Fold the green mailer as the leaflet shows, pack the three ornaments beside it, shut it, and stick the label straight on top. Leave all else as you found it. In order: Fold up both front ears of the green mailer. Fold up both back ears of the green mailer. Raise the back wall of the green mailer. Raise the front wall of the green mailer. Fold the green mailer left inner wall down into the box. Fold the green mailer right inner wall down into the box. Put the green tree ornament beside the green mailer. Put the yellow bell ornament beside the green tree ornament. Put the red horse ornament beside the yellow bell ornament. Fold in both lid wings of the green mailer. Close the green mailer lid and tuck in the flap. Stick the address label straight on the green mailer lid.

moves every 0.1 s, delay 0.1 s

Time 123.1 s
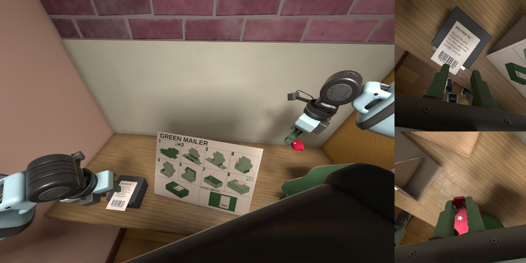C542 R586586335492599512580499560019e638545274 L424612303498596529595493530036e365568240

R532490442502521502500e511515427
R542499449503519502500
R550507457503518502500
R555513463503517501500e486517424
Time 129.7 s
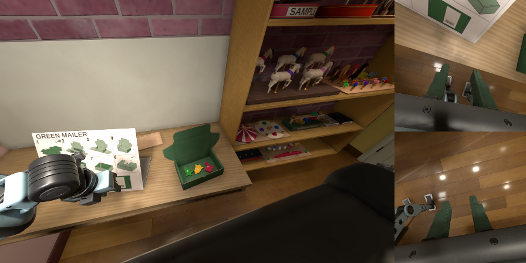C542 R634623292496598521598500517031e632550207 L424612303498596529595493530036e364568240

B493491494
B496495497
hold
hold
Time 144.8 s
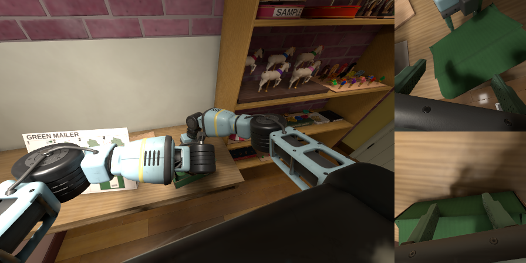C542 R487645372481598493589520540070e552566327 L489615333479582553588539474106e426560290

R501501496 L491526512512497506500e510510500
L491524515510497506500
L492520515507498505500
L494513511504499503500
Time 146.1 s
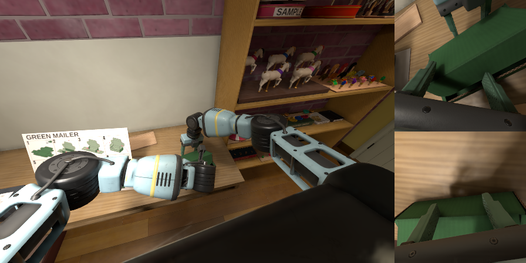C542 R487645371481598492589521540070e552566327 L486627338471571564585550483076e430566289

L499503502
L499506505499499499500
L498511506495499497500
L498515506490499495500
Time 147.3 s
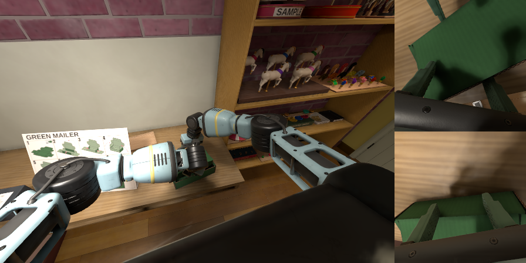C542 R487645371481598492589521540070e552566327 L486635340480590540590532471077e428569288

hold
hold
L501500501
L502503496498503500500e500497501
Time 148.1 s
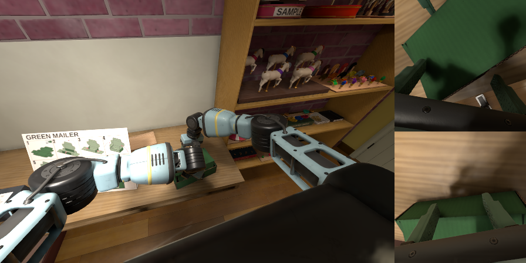C542 R488645371481598491589521540070e552566327 L486638336485592535586530459106e426569288

L501521491492509500500
L501514494495506500500
hold
L501503498499500499500
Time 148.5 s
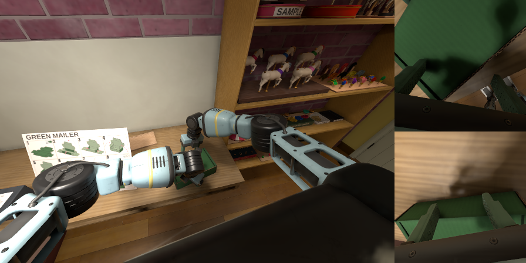C542 R488645371481598491589521540070e552566327 L486644334486595529580528447106e426572287

hold
R500500500500500500460 L501502498498499498460
R500497501500500500460 L501489498499499499460
R500494501500500500460 L500474498500500499460
R499490502500500500464 L483464498505505503460e477476502
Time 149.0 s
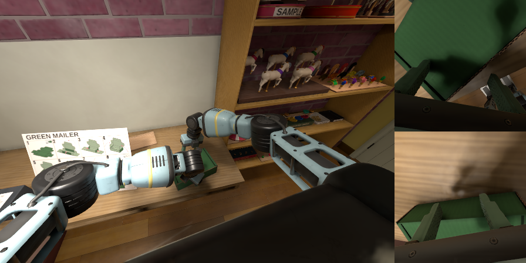C542 R488645371481598491589521540055e552566327 L486642333486595528581527447087e426571287

R499489502 L463464495512510508460e462470498
R499488501 L447473492518514512471e452473491
R501486501 L439481491521516514500e448477484
R506486501501500499500 L437485490522516515500e448480479
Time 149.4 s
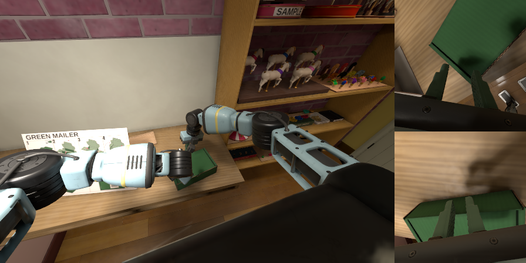C542 R487640372481598491589521540019e553564328 L472628331482587546569545443030e411560286

R512487501502500499500 L438485489521516515500e449483474
R516490499503500499500 L439488487519515513500e449486468
R518491498503500498500 L439489486517513512500e448492459
R519492498502500498500 L439492484513510510500e444507443
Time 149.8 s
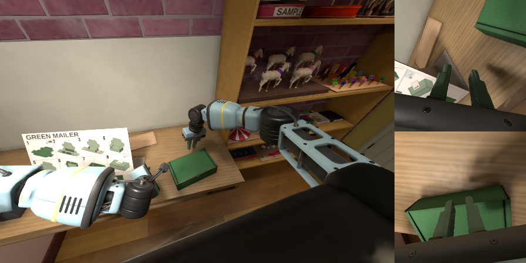C542 R492635372482598494589519541019e559559329 L445622326480563575543574449030e388552275

R519491498502500498500 L439494482510507508500e443519427
R519493497502500498500 L439498479507505506500e451518420
R519492497503500498500 L438499478505503505500e463507421
R520491499503500499500 L438500478504501504500e473501421
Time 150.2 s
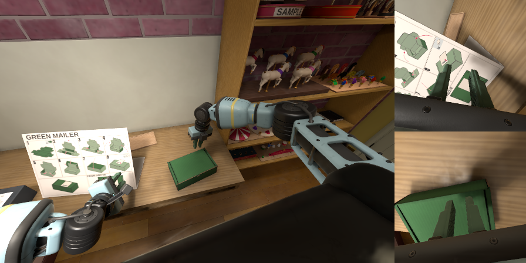C542 R500631370485599498590514542019e568556329 L418619319483548586528586457030e365557246

R519492499502500499500 L438502477503500504500
R519493498502500498500 L438503477502500503500
R519492498503500498500 L438503477502501503500
R519492498502500498500 L438502477502501503500
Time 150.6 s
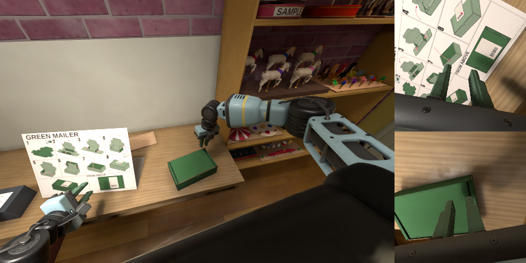C542 R508627370487599502590510542019e577552328 L391619309482543588522589461030e356555213

R519492498502500498500e516490496 L439502476502500503500
R519492498503500498500 L439502477502500503500
R519492498 L439502477502500503500
R517494498502500499500 L443503478501500503500
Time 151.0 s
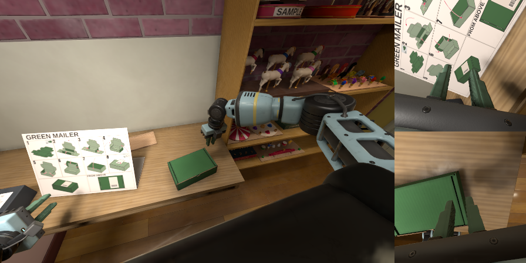C542 R517623369490599506590506542019e584548326 L364620299480539590517592464030e357551192

R516494498502500499500 L447502480501501503500
R515494498502500498500 L449502481502501503500
R513494499502500498500 L450502481502500502500
R511495499 L451502482502500502500
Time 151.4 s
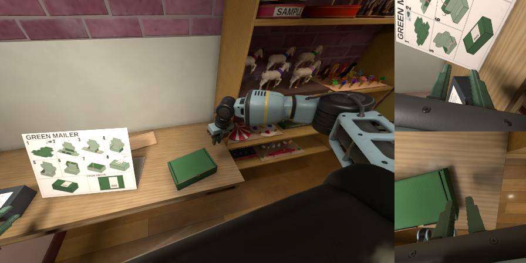C542 R524621368492599509591503542019e591547323 L340621290479536591513593466030e359549183

R511496499501501499500 L447502480502500503500
R510496499502500499500 L444502479502501503500
R509496499 L451501482
R507496499501500500500 L462501486501500501500
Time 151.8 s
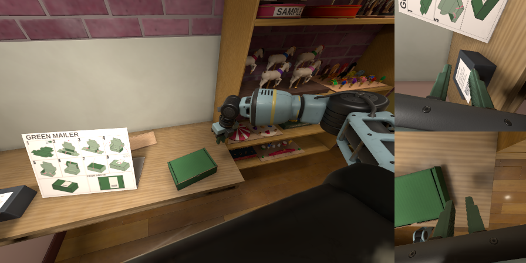C542 R528619367494599512591501542019e595545321 L317622281479532592508595469030e359550185

R504498500 L478501492
hold
hold
hold
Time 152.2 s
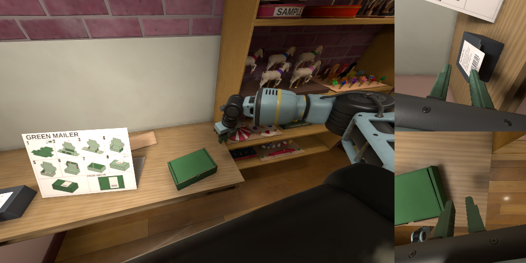C542 R531618367494599513591500542019e597545320 L306622277479531593507595470030e358551188

hold
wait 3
R499500500
hold
hold
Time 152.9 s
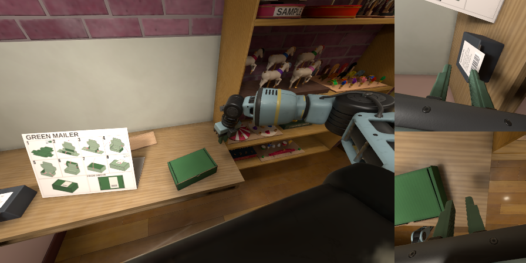C542 R530618367494599513591500542019e597545321 L306622277478531593508595470030e358551188

hold
L495515502508501502500
L491528505515501504500
L490530509515501504500
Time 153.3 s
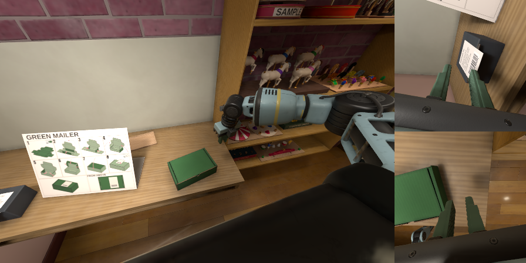C542 R530618367494599513591500542019e597545321 L305626278479524595506597477030e357553192

L490525511514500503500
L493519514511500503500
L496511519507500502500
L496503520
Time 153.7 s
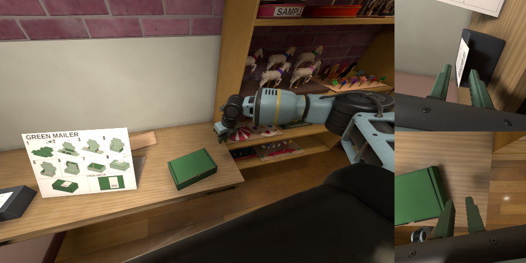C542 R530618367494599513591500542019e597545321 L301636283479505598501600495030e360573211

L497501512
hold
hold
hold
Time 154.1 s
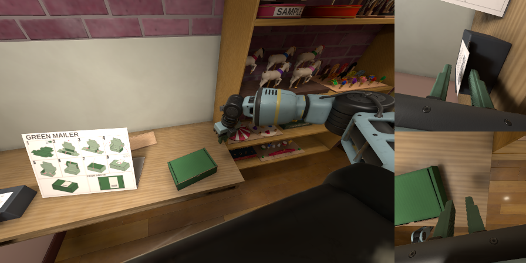C542 R530618367494599513591500542019e597545321 L300636287479504598501600497030e362578216

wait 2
L499500500
hold
L500501500
hold
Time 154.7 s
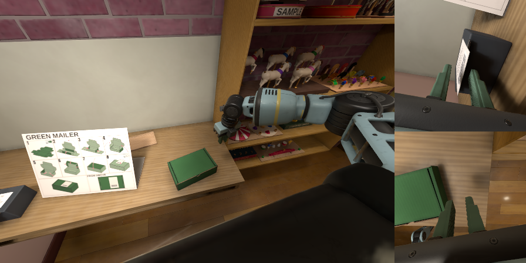C542 R530618367494599513591500542019e597545321 L300636287479504598501600496030e362578216

hold
L501501503
L502502506
L502502505
